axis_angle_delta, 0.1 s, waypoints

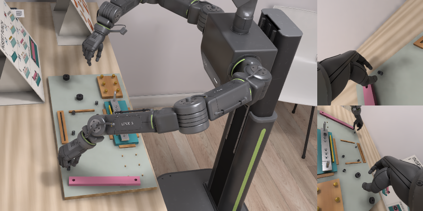R 535 -201 173, 0 0 -100, 77 64 0, 18, tips 13 18 104, 13 61 105, 5 37 62, -8 34 56, -18 33 50. L 680 222 55, 0 0 -100, -100 0 0, 11, tips 12 -23 104, 12 -56 105, 5 -36 62, -8 -34 56, -18 -33 50. Base. Camera 827 1305 1208, -29 -73 -62, -96 26 14

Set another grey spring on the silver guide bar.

right position: 0.0 0.0 0.0; thumb: 0.0 0.0 0.0; index: 0.0 0.0 0.0; middle: 0.0 0.0 0.0; ring: 0.0 0.0 0.0; little: 0.0 0.0 0.0
left position: -0.1 -0.7 0.4; rotation: -0.71 -0.66 -0.24 0.3; gripper: 1.0; thumb: 0.0 0.0 0.0; index: 0.1 0.0 0.0; middle: 0.0 0.0 0.0; ring: 0.0 0.0 0.0; little: 0.0 0.0 0.0
base: 0.0 0.0 0.0
